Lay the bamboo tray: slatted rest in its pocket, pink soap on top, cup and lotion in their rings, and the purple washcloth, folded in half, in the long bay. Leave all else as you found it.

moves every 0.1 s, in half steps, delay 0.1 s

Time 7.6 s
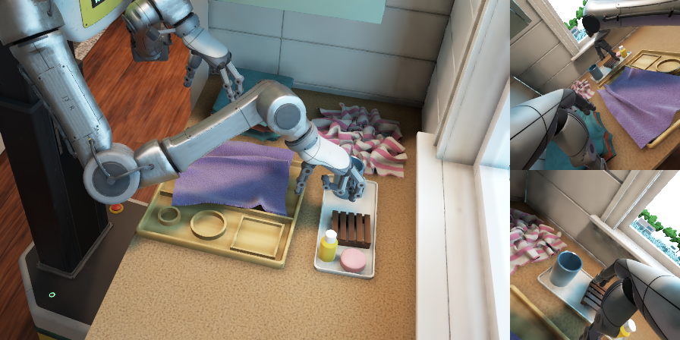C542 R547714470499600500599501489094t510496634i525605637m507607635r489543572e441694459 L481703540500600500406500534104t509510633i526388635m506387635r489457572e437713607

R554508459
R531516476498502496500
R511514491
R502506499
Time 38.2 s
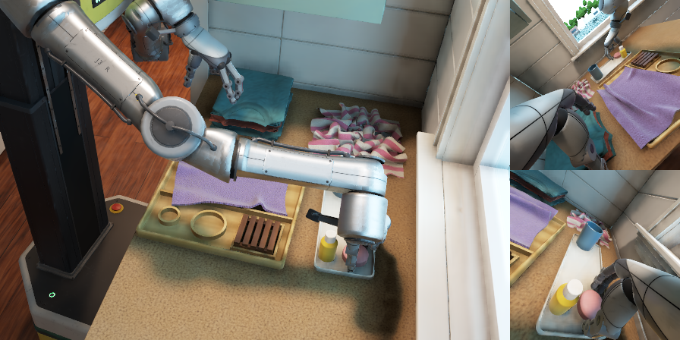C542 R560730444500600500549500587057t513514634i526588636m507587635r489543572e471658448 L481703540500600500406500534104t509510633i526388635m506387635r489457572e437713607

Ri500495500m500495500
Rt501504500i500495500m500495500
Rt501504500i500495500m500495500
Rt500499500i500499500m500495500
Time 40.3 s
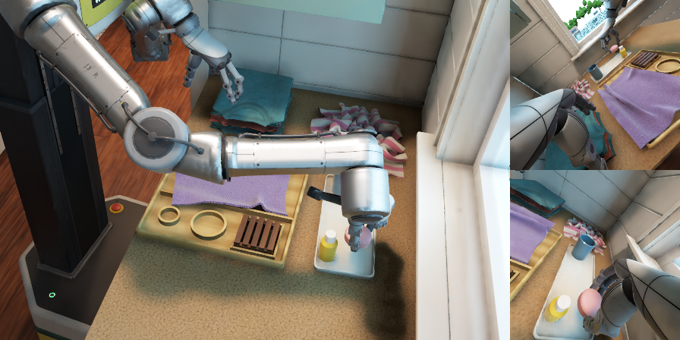C542 R558712445500600500550500587044t513519634i526581635m507579635r489547560e463659439 L481703540500600500406500534104t509510633i526388635m506387635r489457572e436713607

R456418523502492499500t500515498e461496456
R435432532501486502500t500514498e451502456
R414460539501484502500t500514498
R402484540503484501500t500514498
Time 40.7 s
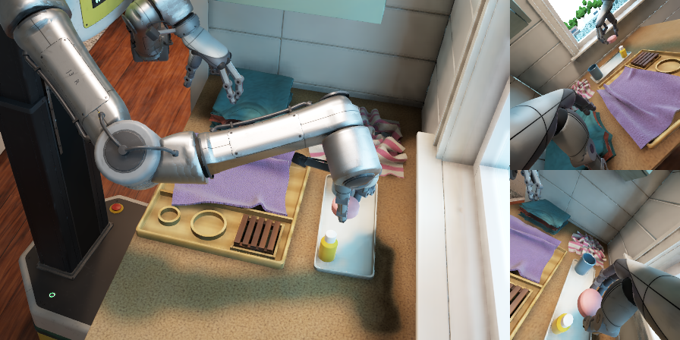C542 R546699450501600499543500590044t513519634i526581635m507579635r489547560e452660429 L481703540500600500406500534104t509510633i526388635m506387635r489457572e436713607

R392498533503484501500t500515498
R391500525503482503500t500515498
R393508513502482504500t500515498
R398516506502484504500t500514498
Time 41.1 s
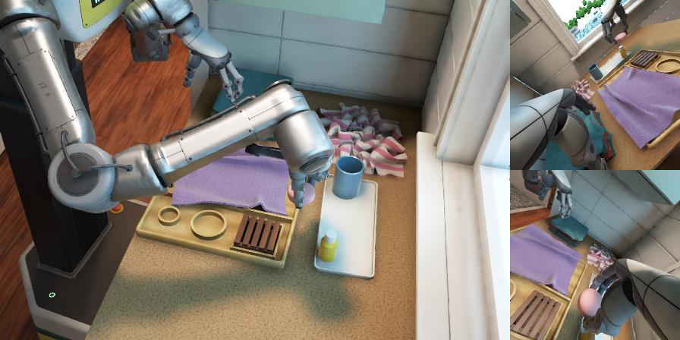C542 R527699455501600500533500594044t513519634i526581635m507579635r489547560e439665424 L481703540500600500406500534104t509510633i526388635m506387635r489457572e437713607

R420530501501486502500t500514497
R444544502503490501500t500515497
R468552501t500515497
R479552502501498502500t500514498
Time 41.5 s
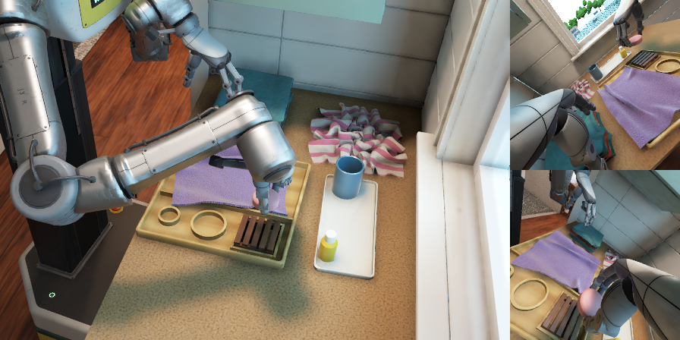C542 R512706455501600500525499597044t513520634i526581635m507579635r489547560e425669420 L481703540500600500406500534104t509510633i526388635m506387635r489457572e437713607

R488552503t500514498
R491550504t500514498
R494546502t500514498
R496536502t500515498
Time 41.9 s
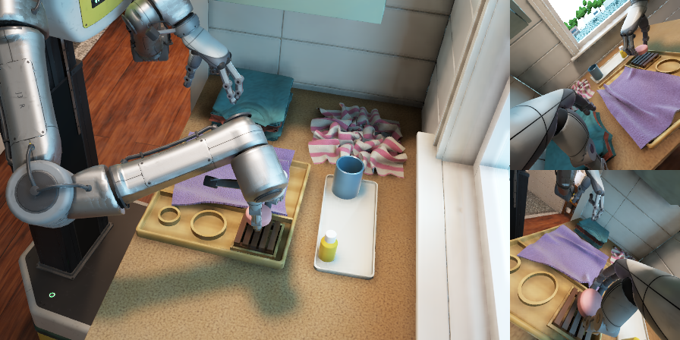C542 R510718455500600500525500597044t513519634i526581635m507579635r489547560e421674423 L481703540500600500406500534104t509510633i526388635m506387635r489457572e437713607

R499520503t500515498
R499508503t500515498
Rt500514497
Rt500514497
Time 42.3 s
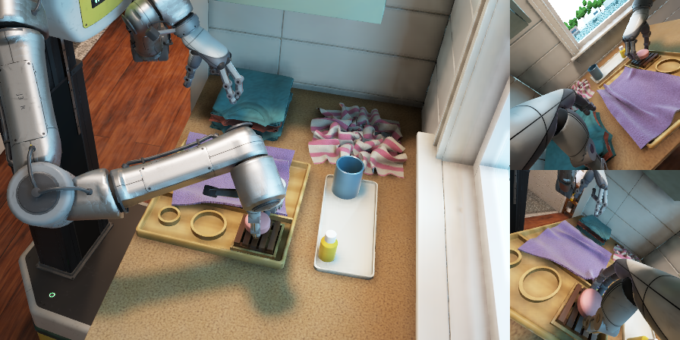C542 R510721455500600500525499597044t513519634i526581635m507579635r489547560e421675423 L481703540500600500406500534104t509510633i526388635m506387635r489457572e437713607

Rt500515497
Rt500514498
Rt500514498
R498502501t500514498
R498506501t500515498
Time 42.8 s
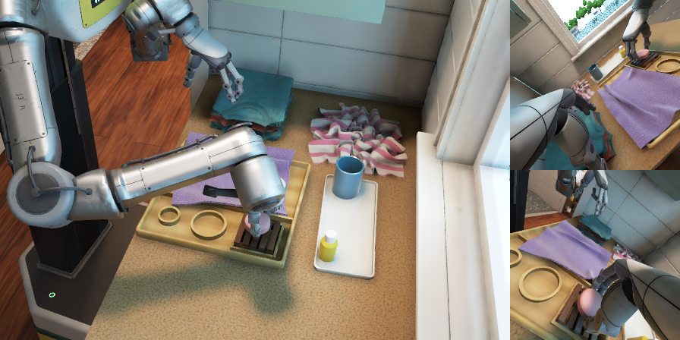C542 R510722455500600500525500597044t513519634i526581635m507579635r489547560e421675423 L481703540500600500406500534104t509510633i526388635m506387635r489457572e437713607

R498508501t499515498
R499508503498500501500t499515498
R499506503t499515497
R499504503t499511498i500494499m500496499
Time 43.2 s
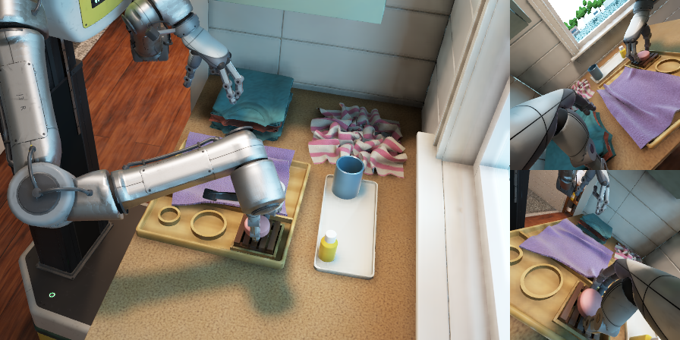C542 R510724455500600500525500597044t513519634i526581635m507579635r489547560e421676424 L481703540500600500406500534104t509510633i526388635m506387635r489457572e437713607

R498502501t500504500i500498500m500499500
Rt500499500i500501500m500501500
hold
Rt500499500i500501500m500501500
Ri500501500m500501500
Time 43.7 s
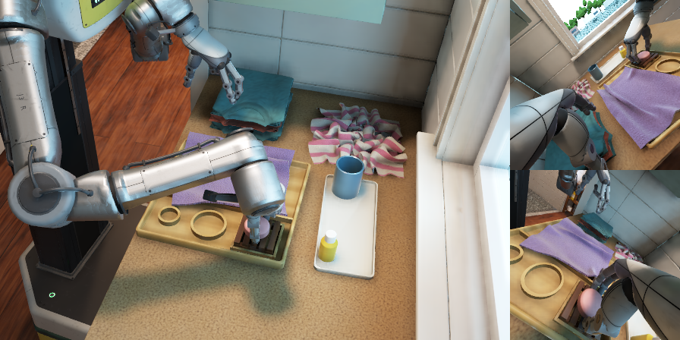C542 R510724455500600500525500597048t513517634i526583636m507581635r489547560e421676424 L481703540500600500406500534104t509510633i526388635m506387635r489457572e437713607

Rt500497500i500503500m500503500
Rt499495500i500506500m500507500r500499503
Rt499494500i500507500m500508500r500497506
Rr500497507
Rt500498500r500498507
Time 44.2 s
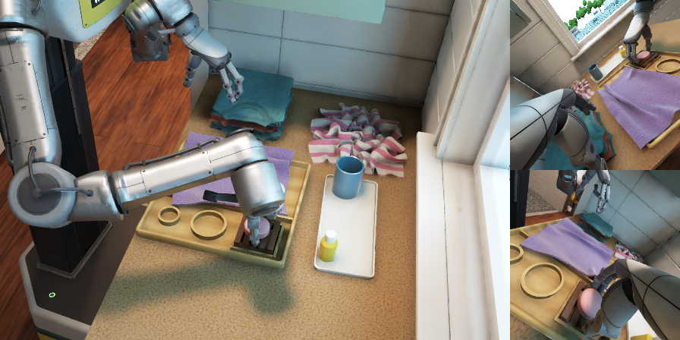C542 R510724455500600500525500597060t512512634i526589636m507589635r489545565e421676424 L481703540500600500406500534104t509510633i526388635m506387635r489457572e437713607

hold
R499494503r500500503
R499472503
R500446504
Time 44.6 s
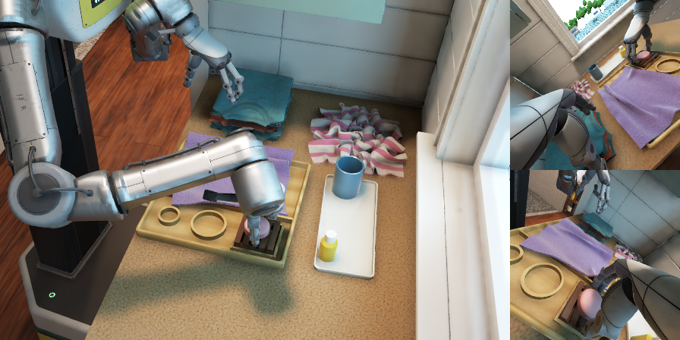C542 R510723455500600500525500597063t512511634i526590636m507590635r489543571e421676424 L481703540500600500406500534104t509510633i526388635m506387635r489457572e437713607

R508424509
R519416518t500498500i500502500m500503500
R544426536t499495500i500506500m500506500
R564444553t499492500i500508500m500508500
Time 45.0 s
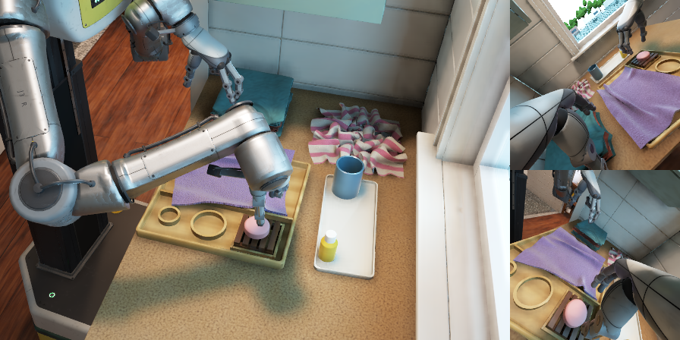C542 R513709457500600499525501597065t512510634i526591636m507592635r489544571e424671421 L481703540500600500406500534104t509510633i526388635m506387635r489457572e437713607

R581468568
R589486571
R590496573
R590498573
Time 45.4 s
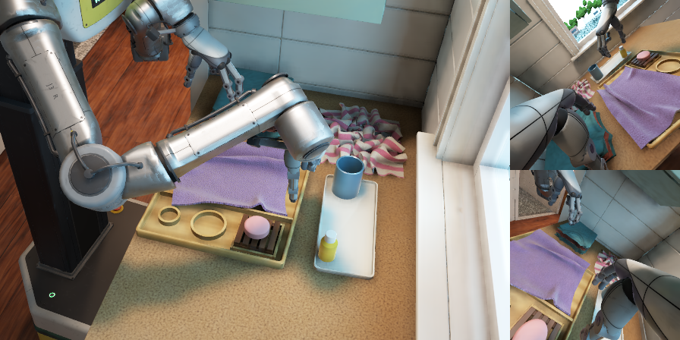C542 R532703472499600500525500597079t511503634i526598636m507598635r489544571e446668430 L481703540500600500406500534104t509510633i526388635m506387635r489457572e437713607

R590500574
R590498574
R588498573
R580500566
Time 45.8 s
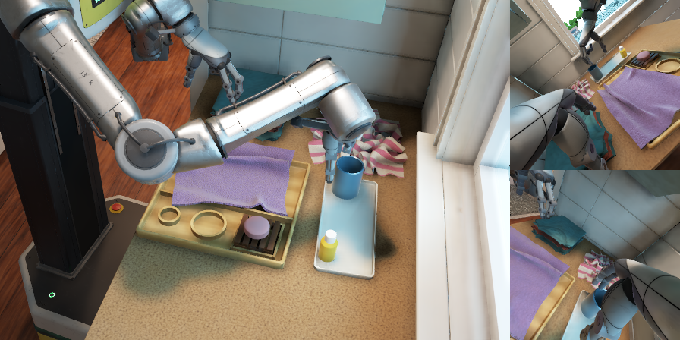C542 R549704484499600500525500597079t511503634i526598636m507598635r489544571e460665441 L481703540500600500406500534104t509510633i526388635m506387635r489457572e437713607

R558510549
R532518530
R511516511
R503506503
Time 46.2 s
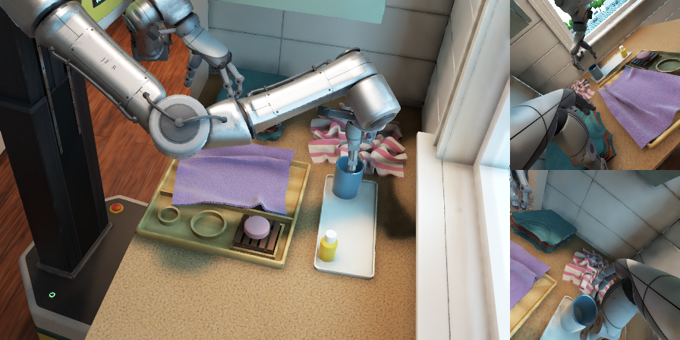C542 R560706493499600500525501597079t511503634i526599636m507598635r489544571e472661452 L481703541500600500406500534104t509510633i526388635m506387635r489457572e437713607

hold
hold
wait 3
R497498499
hold
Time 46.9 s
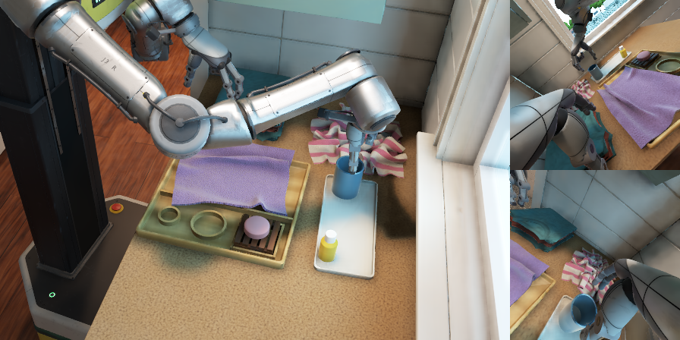C542 R560707493500600500525500597079t511503634i526599636m507598635r489544571e472661453 L481703540500600500406500534104t509510633i526388635m506387635r489457572e437713607

hold
hold
R498514501
R498532501i500499500m500498500
R496542502500502500500t500503500i500496500m500495500
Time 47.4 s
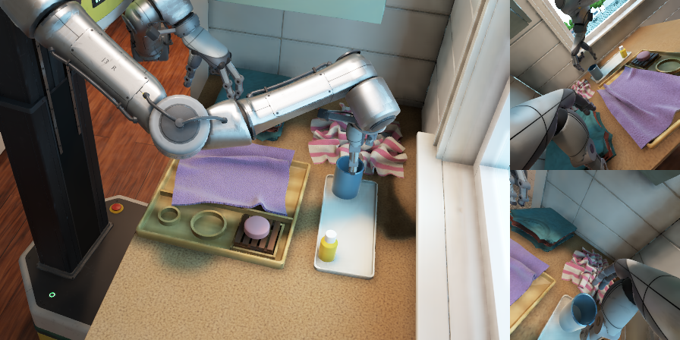C542 R560709493500600500525500597079t511503634i526598636m507598635r489544571e472662454 L481703540500600500406500534104t509510633i526388635m506387635r489457572e437713607

R497542503
R497538503i500496500m500495500
R497532503t500503500i500495500m500495500
R498518501m500495500
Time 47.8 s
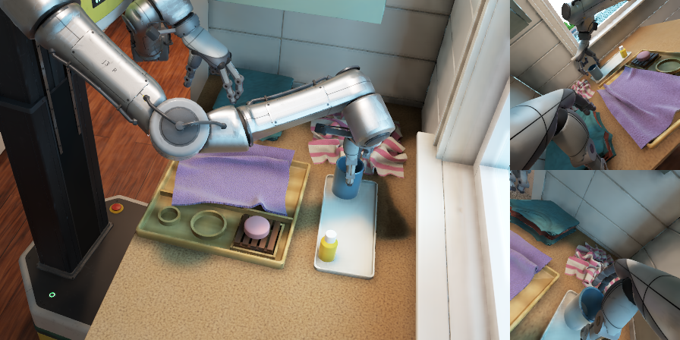C542 R560717493500600500526500597071t511505634i526594636m507592635r489544571e471665456 L481703540500600500406500534104t509510633i526388635m506387635r489457572e437713607

Rt500503500i500495500m500495500
Rt500503500i500495500m500495500
Rt501503500i500495500m500495500
Rt501503500i500495500m500495500
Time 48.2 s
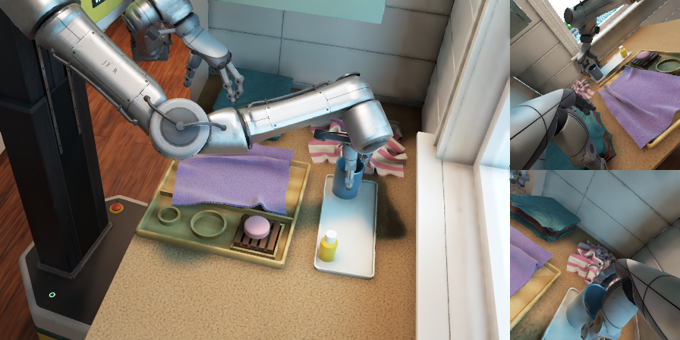C542 R560719493500600500526500597063t512508634i526588636m507587635r489544571e471666456 L481703540500600500406500534104t509510633i526388635m506387635r489457572e437713607

Rt501503500i500495500m500495500
Rt500499500i500495500m501500500
Rt500501500i500499500m500499500
Rt500509500i499497500m500496499r500500499
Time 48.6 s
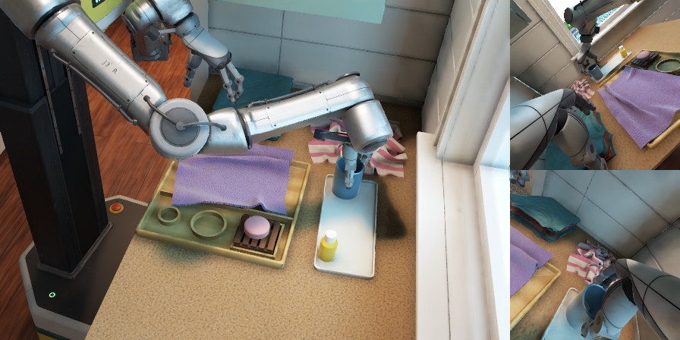C542 R560719493500600500526500597058t512509634i526583636m507584636r489544571e471666456 L481703540500600500406500534104t509510633i526388635m506387635r489457572e437713607

Rt501518499i499494499m500492498r500500497
Rt501522497i499491498m500490497
R496494502t501521497i499490498r500500497
R496472502t501522497i499488498m499488497r500500497
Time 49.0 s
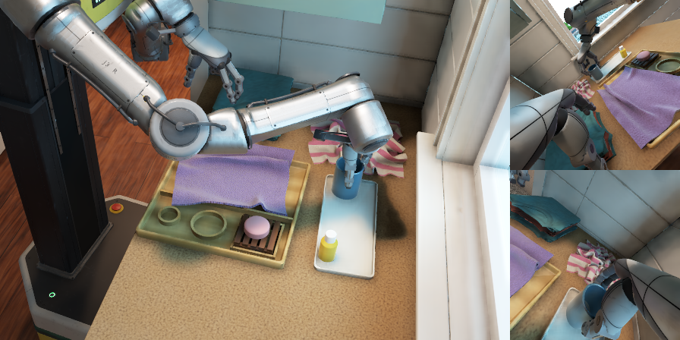C542 R560719493500600500526500597055t512512634i526583635m507583635r489544568e471666456 L481703540500600500406500534104t509510633i526388635m506387635r489457572e437713607

R496448500t501521497r500500497
R482432494t501521497r500500497
R460434487t501522497r500501497
R429456472t501522497r500501497
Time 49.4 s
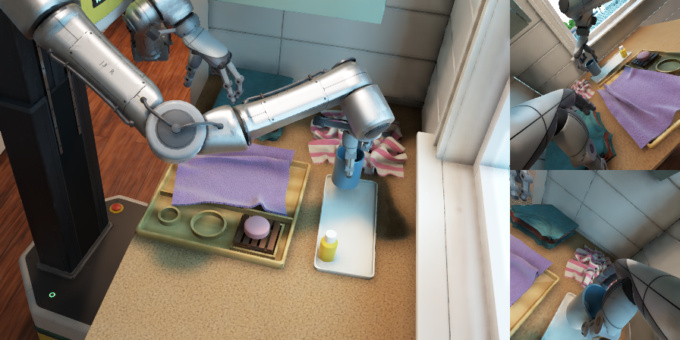C542 R558709492500600499526501597055t512511634i526582635m506582635r489544564e470664453 L481703541500600500406500534104t509510633i526388635m506387635r489457572e436713607

R406480462t501522497r500501497
R392496457t501522497r500501498
R390500456t501522497
R392500457t501522497r500502499
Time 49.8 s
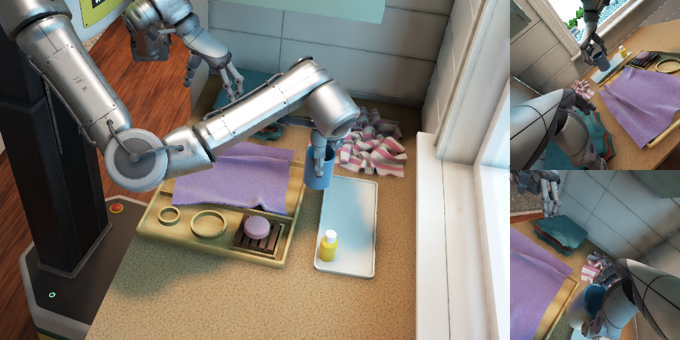C542 R539705484501600499526500597054t512511634i526582635m506582635r489545561e455670440 L481703540500600500406500534104t509510633i526388635m506387635r489457572e436713607

R393500459t501522497
R393500459t501522497
R391500458t501522497
R391500458t501522497m501489497e400506460
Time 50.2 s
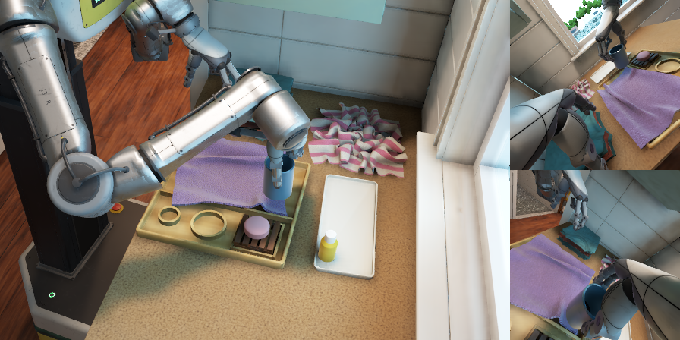C542 R517705476501600499526500597054t512511634i526582635m506582635r489547560e435674428 L481703540500600500406500534104t509510633i526388635m506387635r489457572e437713607

R392498457t500522497e398502465
R393500459t500522497
R398502461t500522497
R417514468t500522497
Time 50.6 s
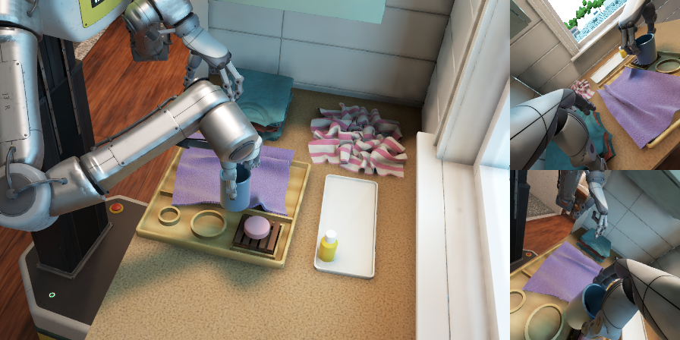C542 R493706466501600500526500597055t512511634i527582635m507582635r489547560e408673419 L481703540500600500406500534104t509510633i526388635m506387635r489457572e437713608

R438526477t501522497
R467534488t501522497
R485534496t501522497
R496522502t501522497
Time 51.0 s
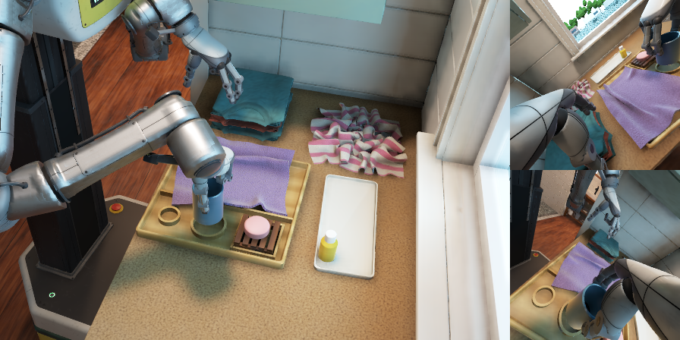C542 R485711462500600500526500597055t512511634i527582635m507582635r489547560e399673418 L481703540500600500406500534104t509510633i526388635m506387635r489457572e437713608

R497508503t501522497
R499500503500500500500t501522497
Rt501522497
Rt501522497
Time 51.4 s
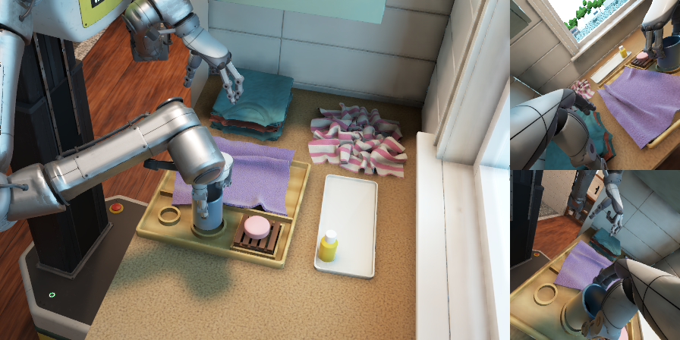C542 R485714462500600500526500597055t512511634i527582635m507582635r489547560e398674419 L481703540500600500406500534104t509510633i526388635m506387635r489457572e437713608

Rt501522497
Rt501522497
Rt501522497
R498496505t501522497
Rt501522497
Rt501522497
Rt501522497
Rt501522497
Rt501522497
R501500502t501522497
R503504501t501522497
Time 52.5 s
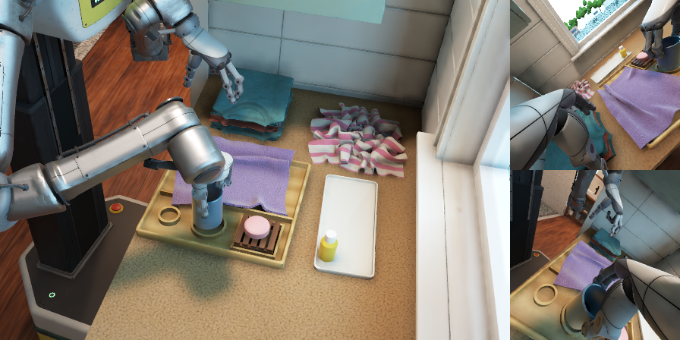C542 R485714462500600500526500597055t512511634i527582635m507582635r489547560e398674419 L481703540500600500406500534104t509510633i526388635m506387635r489457572e437713608

R503508501t501522497
R503508501501500502500t501522497
R501508502t501522497i498489498
R501508502t501522497
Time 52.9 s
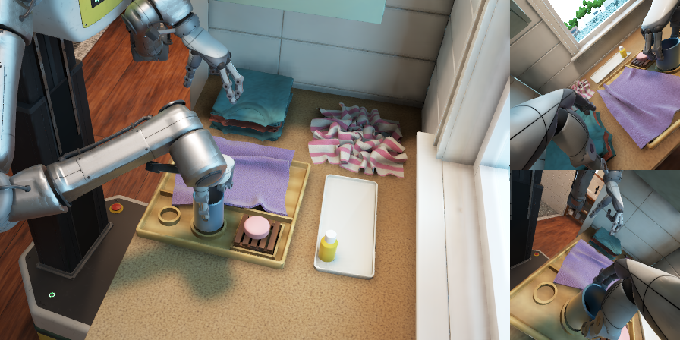C542 R485715462499600500526500597055t512511634i527582635m507582635r489547560e398675419 L481703540500600500406500534104t509510633i526388635m506387635r489457572e437713608

R499510503t501522497
R499510503t501522497
R499508503t501522498
R498508501t501522498
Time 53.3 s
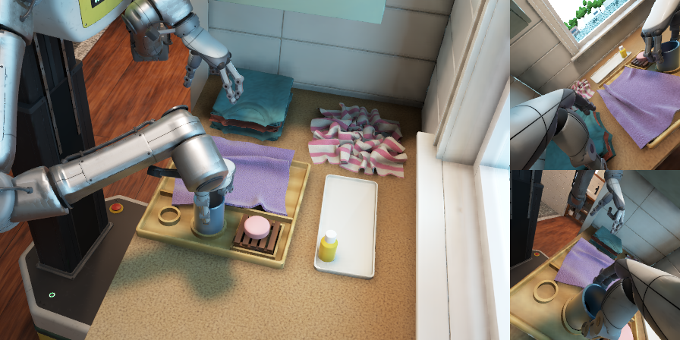C542 R485718462499600501526500597055t512511634i526582635m507582635r489547560e398676420 L481703540500600500406500534104t509510633i526388635m506387635r489457572e437713608

Rt501522497
R499496503t501522498
Rt501522498
Rt501522498m499490498
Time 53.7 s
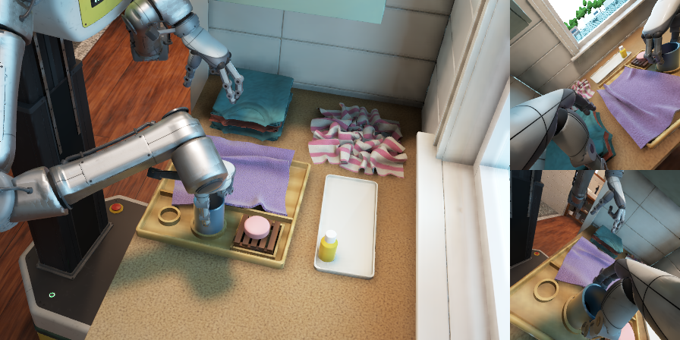C542 R485719462499600500526500597055t512511634i526582635m507582635r489547560e398676420 L481703540500600500406500534104t509510633i526388635m506387635r489457572e437713608

Rt501523497
Rt501523497
Rt501522497
Rt501518498i499491499m500491498
Rt500507500i499497500m500497500
R497498503t500499500i500501500m500501500
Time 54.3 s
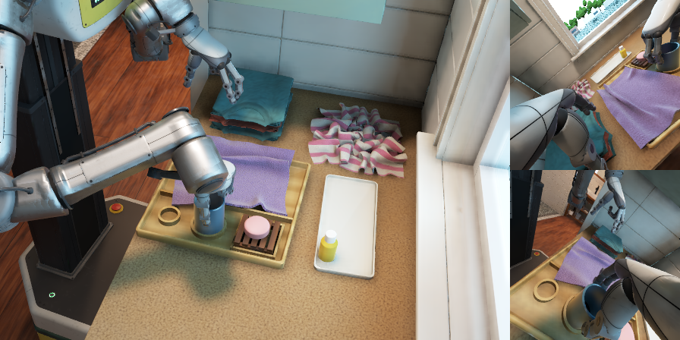C542 R486719462499600501526500597055t512511634i526582635m507582635r489547560e398676420 L481703540500600500406500534104t509510633i526388635m506387635r489457572e437713608

hold
Rt500499500i500501500
Rm500501500
Rt500498500i500503500m500503500
Rt499495500i500507500m500509500r500499503
Rt499494500i500510500m500511500r500499505
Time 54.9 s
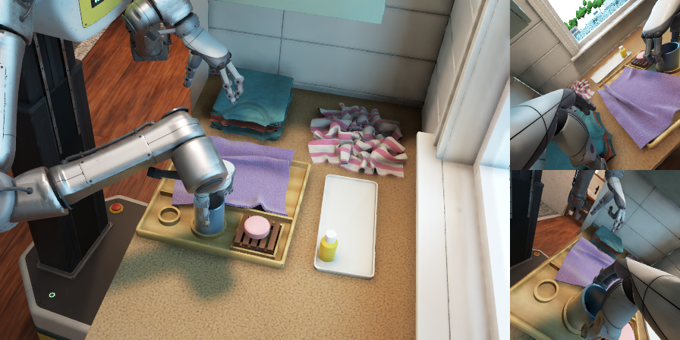C542 R485719462499600501526500597060t512508634i526585636m507585636r489547560e398676420 L481703540500600500406500534104t509510633i526388635m506387635r489457572e437713608

Rt500497500r500499506
Rt500501500r500499506
Rt500503500r500499505
R498496501r500498504
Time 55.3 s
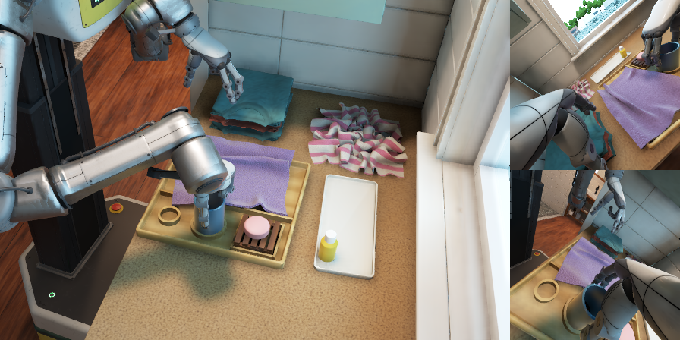C542 R485719462499600501526500597074t511504634i526594636m507595636r489545568e398676420 L481703540500600500406500534104t509510633i526388635m506387635r489457572e437713608

R498476501
R498452505i500499500m500499500r500499502
R492444523499496498500t501504500i500496500m500495500r500500501
R482454549502492499500t501507500i500492500m500492500
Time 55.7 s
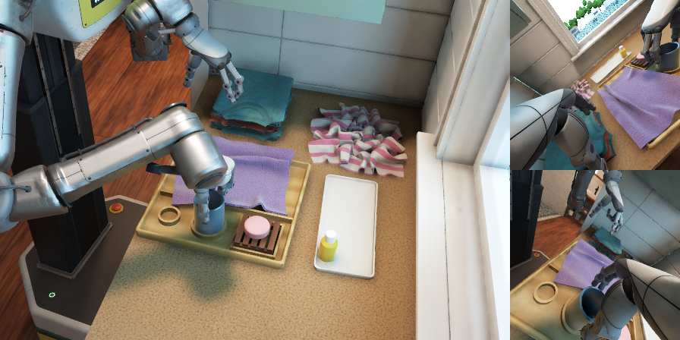C542 R485714462499600500526500597073t511506634i526594636m507595636r489543571e399674419 L481703540500600500406500534104t509510633i526388635m506387635r489457572e437713608

R470478578502488499500t502510500i500490500m500490500
R463502596502486499500t502510500i500495500m500495500
R462522599502484499500t501504500i500495500m500495500
R466534588502484499500t500503500m500496500
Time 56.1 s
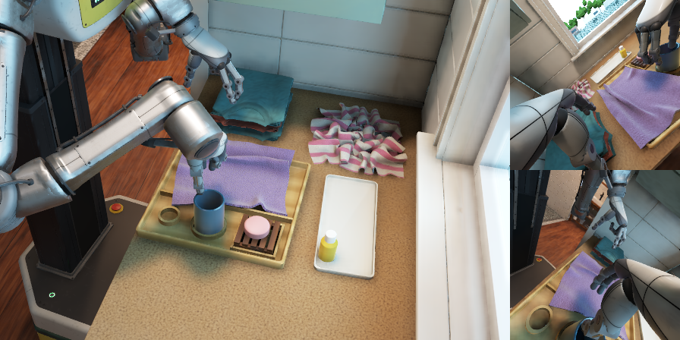C542 R479710479500600501517499599052t513517634i526585636m507585636r489544572e400678421 L481703540500600500406500534104t509510633i526388635m506387635r489457572e437713608

R474548567t500501500i499498500m500498500e492544538
R482558545t500508499i499496499m500496499r500500498
R488562529t500501500i500499500m500499500r500500499
R493560518t500501500r500500501
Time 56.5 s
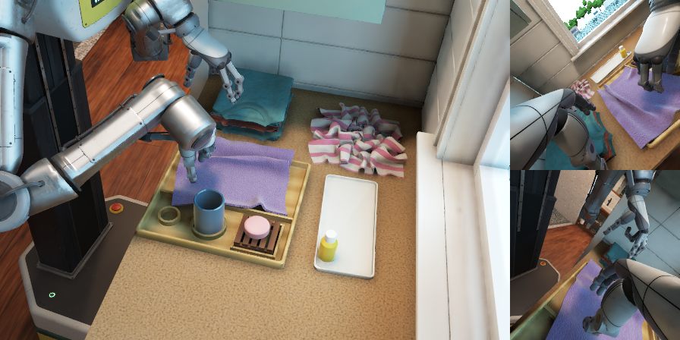C542 R475719490500600502511498599046t514520634i525582635m507582635r489544571e399684427 L481703540500600500406500534104t509510633i526388635m506387635r489457572e437713607

R496548510t500498500r500500501
R498536505t500499500
R500520515
R502506530
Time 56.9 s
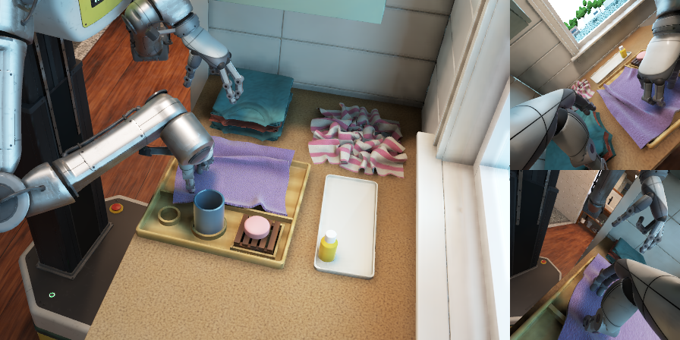C542 R474730493500600502512498599045t514520634i526581636m507581635r489544571e396688431 L481703540500600500406500534104t509510633i526388635m506387635r489457572e437713607

R503504542m500502500
R504504546t501506500i500502500
R505502548t501505500i500501500m500501500e514524529
R504502546t501510499i500499500m500498500r500500499
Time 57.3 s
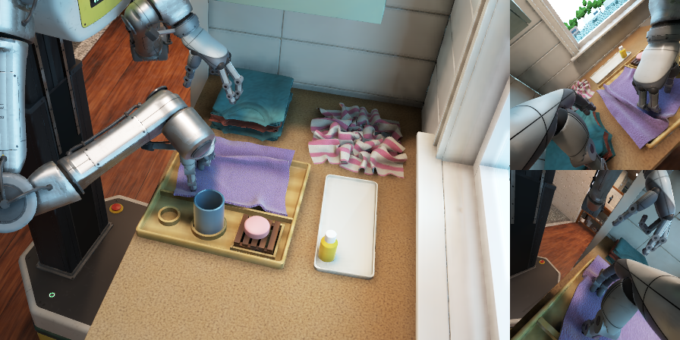C542 R475730498500600501512499599051t512512634i526578635m507579635r489544571e399690434 L481703540500600501406500534104t509510633i526388635m506387635r489457572e437713608

R502502545t501516498i500496499m500495499r500500497
R501500539t502524497i499493499m500493499r500500497
R500486526t502520497r500500497
R499468513t500511499i500497500r500500497
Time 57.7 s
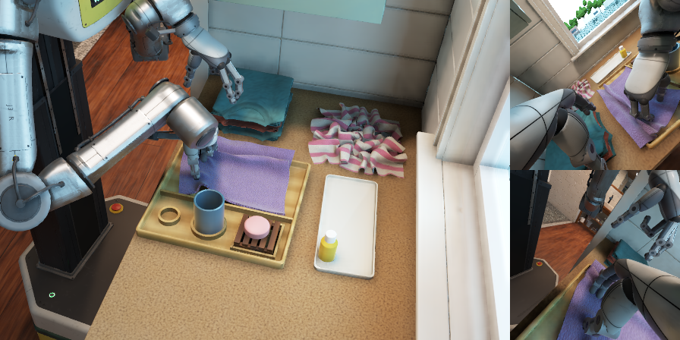C542 R476730506500600501512499599036t514521633i525573634m506574633r489544569e402694439 L481703540500600500406500534104t509510633i526388635m506387635r489457572e437713607

R503450501t499501501m500499501r500500497
R506442493t499497502i501499501r500500497
R509450490t499493502i501506502m500505502r500500505
R511464489t498491501i500510501m500509501e518490490
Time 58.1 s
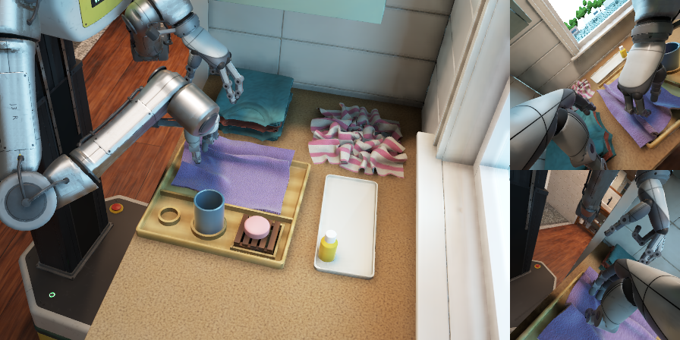C542 R477720506501600502512498599025t515530633i525570635m506571634r489544565e407691436 L481703540500600500406500534104t509510633i526388635m506387635r489457572e437713607

R507482495t498491500i500510500m500510500
R504492498t499494500i500506500m500506500
hold
hold
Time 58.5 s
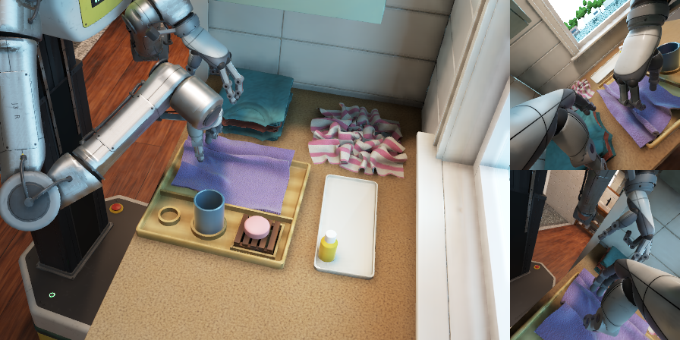C542 R478717505500600502512498599044t514521634i526581635m507581635r489544571e408691436 L481703540500600500406500534104t509510633i526388635m506387635r489457572e437713607

R500486500
R504464498
R521450482t500497500i500503500m500503500
R544452461500502500500
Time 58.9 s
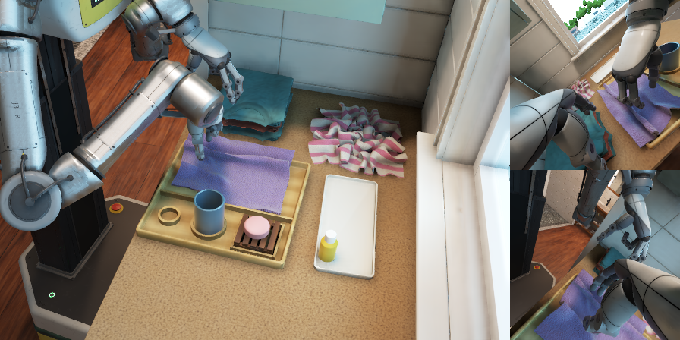C542 R479712504501600502511498599046t513520634i526582636m507582635r489544571e411688433 L481703540500600500406500534104t509510633i526388635m506387635r489457572e437713607

R565466444500504500500
R575484436498506501500e540472483
R579494429498506501500e541476489
R580498429498506501500
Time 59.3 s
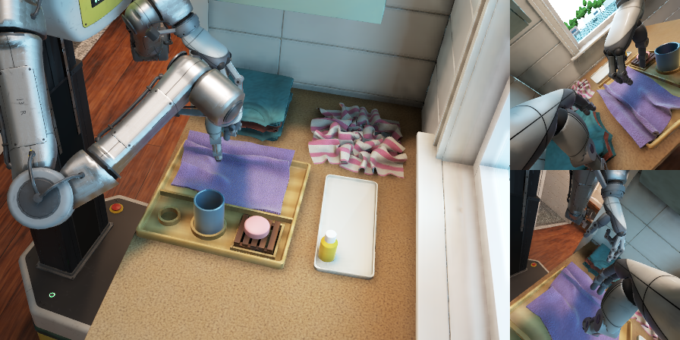C542 R493707492500600501514499599051t513517634i526584636m507585635r489544571e420682429 L481703540500600500406500534104t509510633i526388635m506387635r489457572e437713608

R580498429499506498500
R579498431
R579498429497504499500
R580498429497506499500
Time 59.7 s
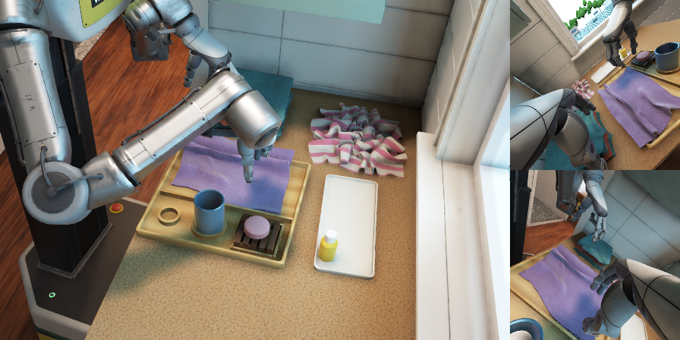C542 R509707477500600502517498598051t513517634i526585636m507585635r489544571e429676427 L481703540500600500406500534104t509510633i526388635m506387635r489457572e437713608

R579496431497506499500
R579496431497506499500
R579498431
R579498429497504499500
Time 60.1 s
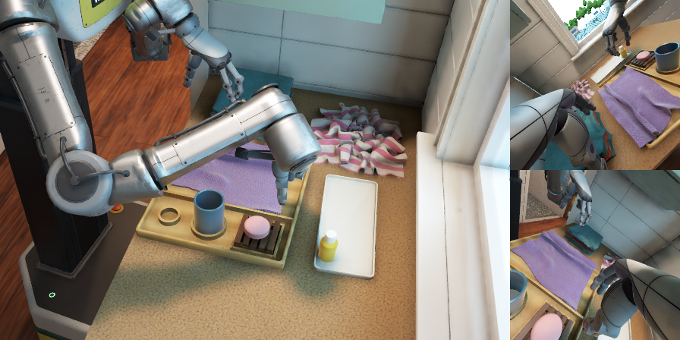C542 R526707462499600501521499598051t513517634i526585636m507585635r489544571e441669428 L481703540500600500406500534104t509510633i526388635m506387635r489457572e437713608

R578498432497506497500
R575498436497506497500
R557504450
R535514470497502499500
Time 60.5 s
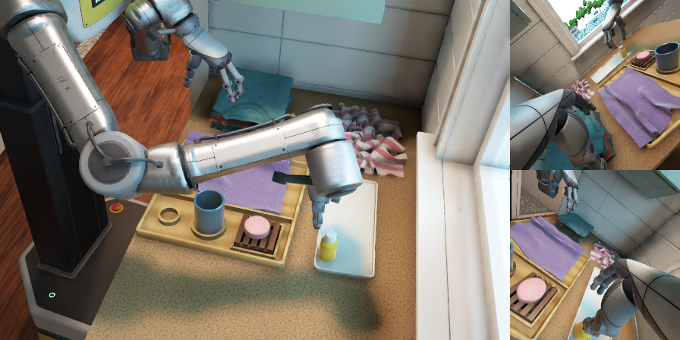C542 R542707447500600501524499597051t513517634i526585636m507585635r489544571e455660431 L481703540500600500406500534104t509510633i526388635m506387635r489457572e436713608

R515516489
R506508498
hold
hold
